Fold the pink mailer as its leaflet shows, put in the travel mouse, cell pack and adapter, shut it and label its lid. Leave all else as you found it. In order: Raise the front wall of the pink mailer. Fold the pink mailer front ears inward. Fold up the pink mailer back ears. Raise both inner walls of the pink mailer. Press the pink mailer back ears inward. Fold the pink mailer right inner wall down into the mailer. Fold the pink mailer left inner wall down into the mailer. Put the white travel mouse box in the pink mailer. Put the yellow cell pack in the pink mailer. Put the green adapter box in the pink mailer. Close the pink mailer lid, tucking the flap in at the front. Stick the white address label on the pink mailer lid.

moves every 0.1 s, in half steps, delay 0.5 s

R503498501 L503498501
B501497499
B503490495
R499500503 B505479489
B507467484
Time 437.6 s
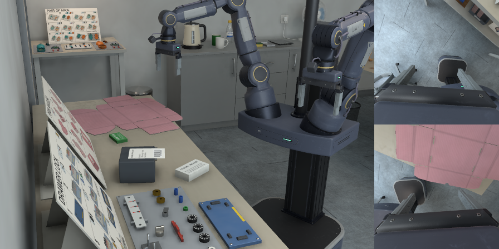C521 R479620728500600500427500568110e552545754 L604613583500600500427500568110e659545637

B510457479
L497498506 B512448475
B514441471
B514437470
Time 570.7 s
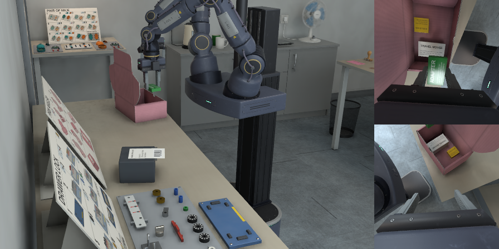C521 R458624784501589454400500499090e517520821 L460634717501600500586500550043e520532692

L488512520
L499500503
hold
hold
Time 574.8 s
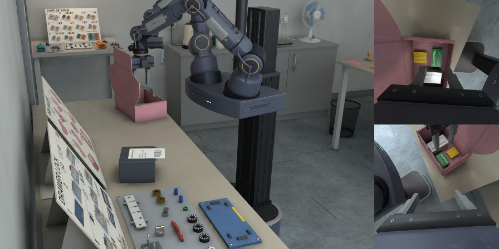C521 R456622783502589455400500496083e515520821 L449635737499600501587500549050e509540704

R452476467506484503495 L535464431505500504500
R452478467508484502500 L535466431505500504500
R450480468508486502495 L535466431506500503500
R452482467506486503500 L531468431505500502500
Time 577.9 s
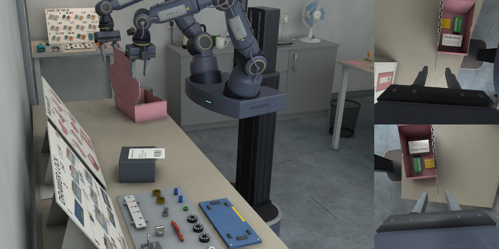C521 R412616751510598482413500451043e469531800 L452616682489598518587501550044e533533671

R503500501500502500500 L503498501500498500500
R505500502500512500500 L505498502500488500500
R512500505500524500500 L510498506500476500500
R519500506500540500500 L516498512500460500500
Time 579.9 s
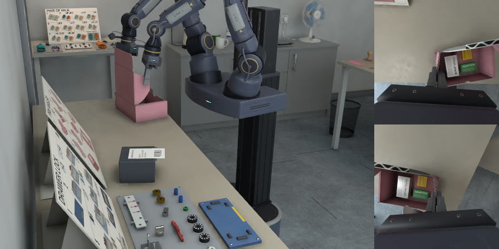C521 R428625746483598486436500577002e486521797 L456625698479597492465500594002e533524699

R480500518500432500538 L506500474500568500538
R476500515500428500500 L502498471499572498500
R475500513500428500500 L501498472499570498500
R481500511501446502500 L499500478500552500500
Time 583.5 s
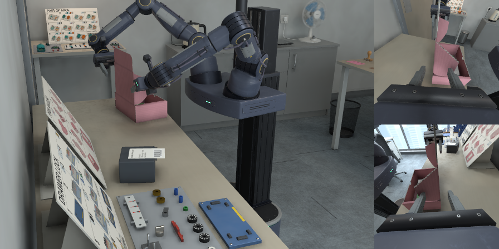C521 R417627747545547424414500449056e450553815 L452627688455547576586499551056e544557639

R532498455500500500460 L477498549500500500460
R528498460500500500460 L480500543500500500460
R516498471500500500473 L483500527500500500473
R505498479 L484498513
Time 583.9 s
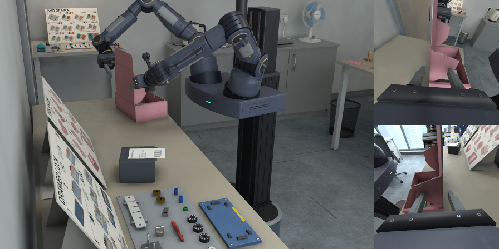C521 R423627742545547424414500449056e452551814 L449627696456547576586499551056e541557640

R490498485 L482498496
R483500486 L481500490
R487500489 L486500492
hold
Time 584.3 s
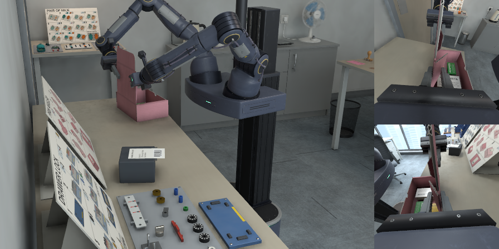C521 R428627733545547424414500449017e452549811 L444627705456547576586499550017e535558642

R501500497498502501497
hold
hold
R498500505500502500540
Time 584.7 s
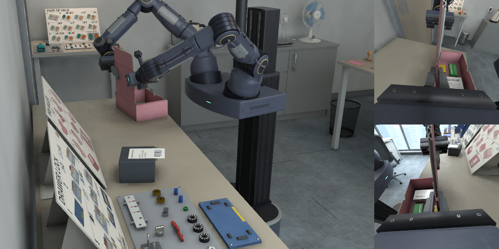C521 R426627730545547424414501449010e451550810 L441627704456547576586499550008e533559643

R495500512
R499500519502502499500
R505500522
R513498520
R512498518
R497498531
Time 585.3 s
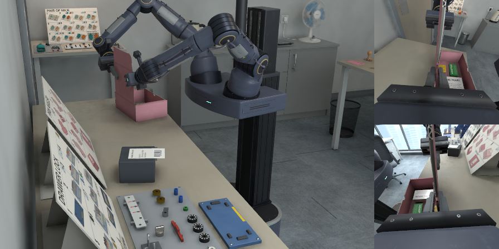C521 R425627730546547424414501449010e450551809 L441627704456547577587499550008e532559643

R475498550
R464498563
R461496562
R451482548502500504500
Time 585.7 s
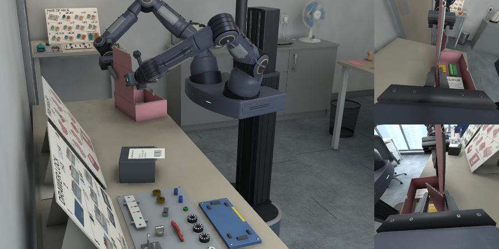C521 R426627734545547424414501449045e451550811 L440627704456547576586499550008e532559643

R438464532507500508500
R434446500510500510500
R434438475511500512500
R444434456509500513500
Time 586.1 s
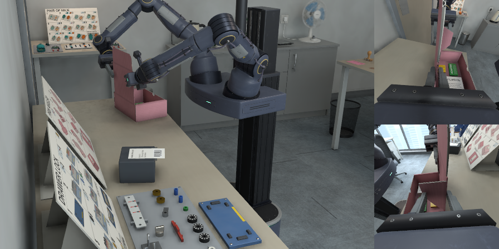C521 R422627743545547424414501450050e452551815 L441627704456547576586499550008e532559643

R452434446508500511503
R474436437508502511500e499486448
R495436428508502511500
R521442422509500513500
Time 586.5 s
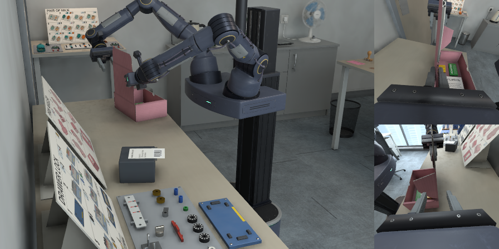C521 R409619749542553427414499449050e450552812 L441627704456547576586499550008e532559643

R540454423511500512500
R553464423510502510500
R560472426508502511500
R566484429508500511500
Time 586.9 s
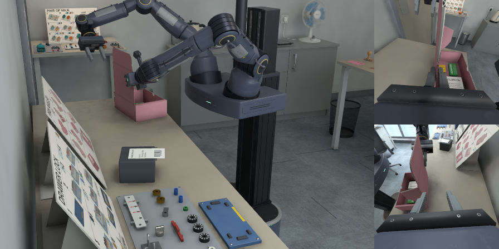C521 R400608739538560430414496449050e449551805 L440627704456547576586499550008e532559643

R571494438509500513500
R567500472510502515500
R559498511511502517500
R552498528512504521500
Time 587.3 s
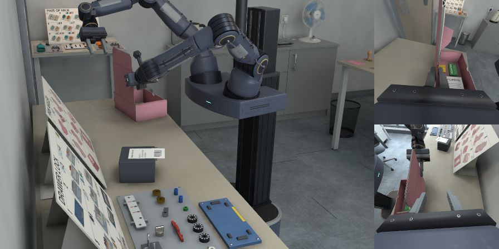C521 R406598723533568435414493449053e455542798 L441627704456547576586499550008e532559643

R544502526512504523500
R538510523515504524500
R534516520516504521500
R531524519517504518503 L497496499500498500495
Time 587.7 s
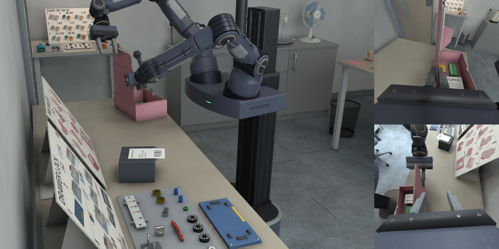C521 R420597712526575439414489449053e464534796 L441627704456547577586499550008e532559643

R527532517518504515503 L497496499500498500495
R521538514520506516503
R517536511519506514500 L497494499502496499539
R511534508518506513500 L494494506504496498500
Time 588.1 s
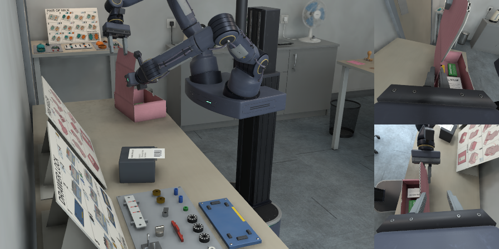C521 R429597717510584447416479451052e478525802 L441627704456547577587499550010e532559643

R507528505517504511500 L494494515
L502496517
R502508504504502503500 L514498513
L520498507
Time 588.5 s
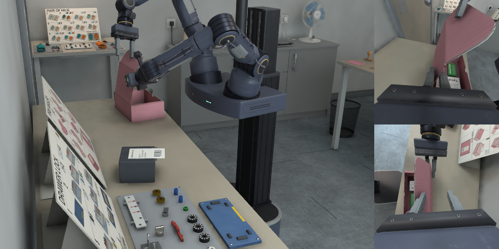C521 R433601719499590456417475451054e482523802 L441628704457548576587500549011e532559643

R501502502 L522498502
L527498478
L534498454e534488491
L539498438e539488488
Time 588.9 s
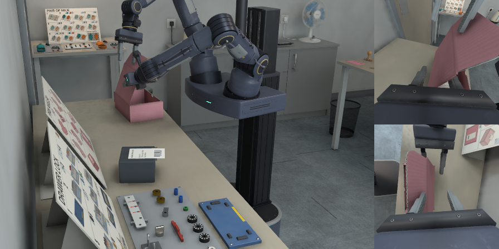C521 R435606720491594466417474450054e484523800 L440627706456547577586499550051e531559643

L538498436
L533506427496502497500
L519512421491504496500
L484522429490504494500
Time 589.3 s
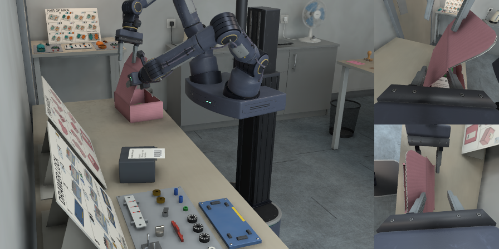C521 R435606720491594466417474451054e484523800 L444627705456547576586499551051e535558642

L450534443490504494512
L429544462488506495500
L420546480488506495527
L423546513488504495500
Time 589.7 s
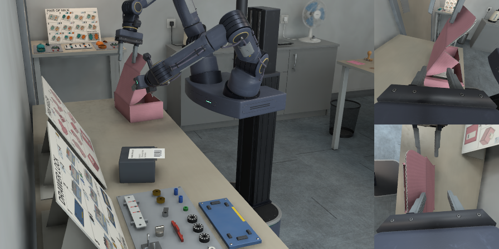C521 R435606720491594466417474451054e484522799 L452627691456548576586499551050e542556640

L430544538488502495527
L437540560488502495500
L443536570488504495515
L447536579488504495500
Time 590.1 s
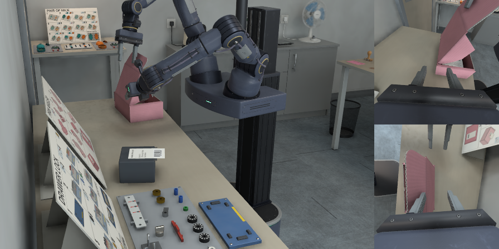C521 R435607720491594466417474451054e483522799 L442635678461556573588499547057e530564641

L454536578488504495506
L453548581487502498500
L456540579488502500500
L473516547
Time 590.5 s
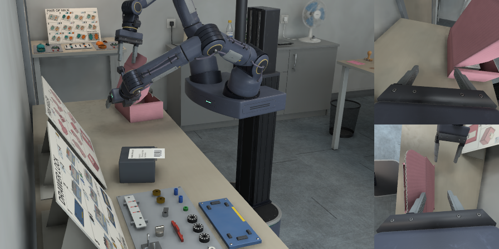C521 R435607720491594466417474451054e484522799 L428644686466563570589499545098e515570649

L491504521496500500500
L499500503
hold
hold
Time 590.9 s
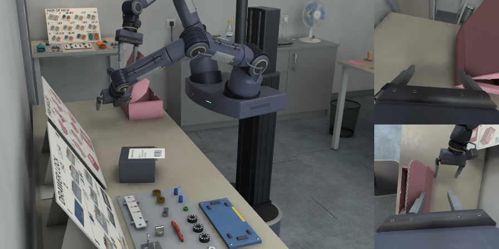C521 R435607720491594466417474451054e483522799 L419651700471568567591498542110e505574658

hold
R469478510497508490500 L497482479
R434456520494518481500 L497468456501500502496
R413446525493524474500 L507464442505502504500
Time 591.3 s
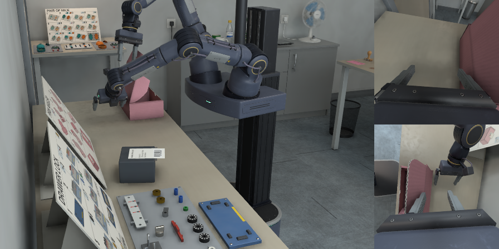C521 R435607720491594466417474451054e484522799 L415653706471571564591499541110e501575663

R417448527490522474500 L525466441507504508483
R438468545482512480500 L538468440509504509500
R456488570474502487500 L543466445509504509480
R466506585469498490500 L548464451509504509500
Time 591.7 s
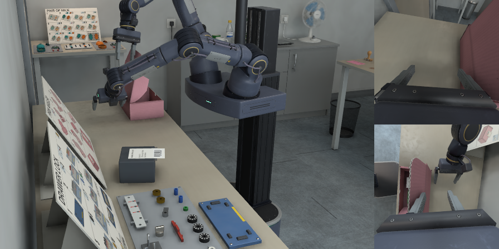C521 R428603722495593465413479457055e481523799 L414650702471571564591500542110e502574662

R474518581467496490500 L553462464509506509487e547480465
R479532578467496490500 L560464476509504509500
R484542575469496490500 L564462492509504509488
R495552574469496490500 L567462506509504509500
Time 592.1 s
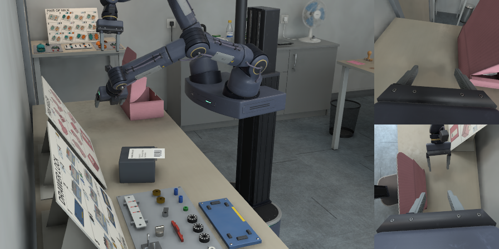C521 R415596729504590456406488467055e476526799 L419645691469566569592502540087e507573655

R506556565469496490500 L568464515509506509500
R523562558469496490500 L567464523510506510500
R536564549469496490500 L562468530510506510500
R548564538469496490500 L543476545509504509500
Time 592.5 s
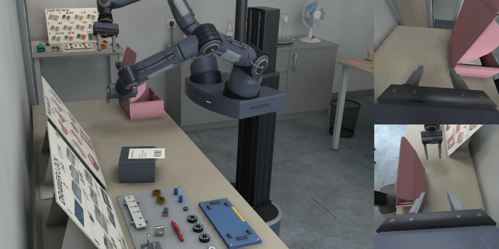C521 R409602748513575436406488467055e472531811 L432636685467559574593506537056e521567645

R555562525472496490500 L525486555508504507500
R556554501483496493500e482522512 L511492542507504505500
R554544482
R537526480
